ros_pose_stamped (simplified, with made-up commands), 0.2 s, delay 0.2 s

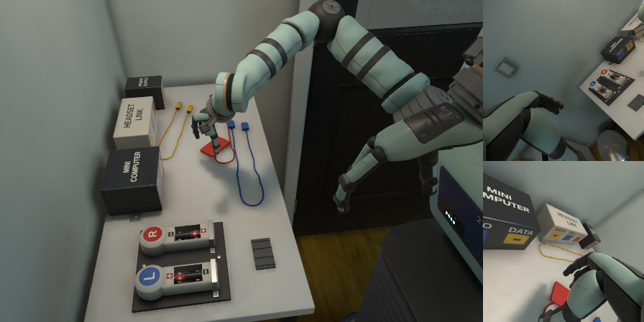R 588 -357 85, 0 0 -100, 54 -84 0, 45, tips 12 0 104, 12 78 105, 6 37 62. L 403 99 345, 0 0 -100, -100 0 0, 81, tips 13 10 103, 18 -89 104, 3 -90 105. Base. Camera 590 343 628, -9 -75 -66, -99 14 -2
right_pose: {position: {x: 0.5882, y: -0.3570, z: 0.0848}, orientation: {x: -0.959, y: -0.282, z: 0.000, w: 0.002}}
right_gripper: {position: 0.0447}
right_thumb: {thumb_x: 0.0124, thumb_y: 0.0003, thumb_z: 0.1042}
right_index: {index_x: 0.0122, index_y: 0.0785, index_z: 0.1048}
right_middle: {middle_x: 0.0056, middle_y: 0.0366, middle_z: 0.0623}
left_pose: {position: {x: 0.4025, y: 0.0989, z: 0.3454}, orientation: {x: 0.707, y: -0.707, z: -0.001, w: 0.000}}
left_gripper: {position: 0.0806}
left_thumb: {thumb_x: 0.0127, thumb_y: 0.0103, thumb_z: 0.1033}
left_index: {index_x: 0.0178, index_y: -0.0890, index_z: 0.1043}
left_middle: {middle_x: 0.0034, middle_y: -0.0895, middle_z: 0.1053}
base: {forward: 0.0000, left: 0.0000, turn_left: 0.000}

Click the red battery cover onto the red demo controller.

right_pose: {position: {x: 0.5692, y: -0.4316, z: 0.0562}, orientation: {x: -0.927, y: -0.375, z: 0.001, w: 0.001}}
right_gripper: {position: 0.0443}
right_thumb: {thumb_x: 0.0126, thumb_y: 0.0013, thumb_z: 0.1045}
right_index: {index_x: 0.0123, index_y: 0.0785, index_z: 0.1048}
right_middle: {middle_x: 0.0056, middle_y: 0.0367, middle_z: 0.0623}
left_pose: {position: {x: 0.4030, y: 0.0983, z: 0.3451}, orientation: {x: 0.707, y: -0.707, z: -0.001, w: 0.001}}
base: {forward: 0.0000, left: -0.0001, turn_left: 0.000}
